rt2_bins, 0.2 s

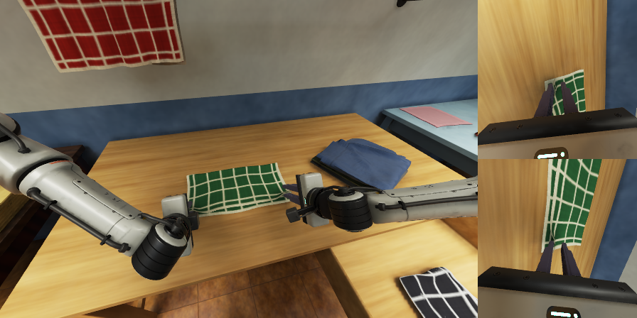R 491 -170 833, 69 14 -71, 69 14 71, 20. L 422 159 832, 69 15 -71, 69 15 71, 20. Base. Head 0 42. Camera 154 0 1287, 74 0 -67, 0 -100 0

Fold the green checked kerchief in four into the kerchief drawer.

0 120 126 135 126 140 128 215 119 126 135 125 139 129 216 128 128 128 128 128
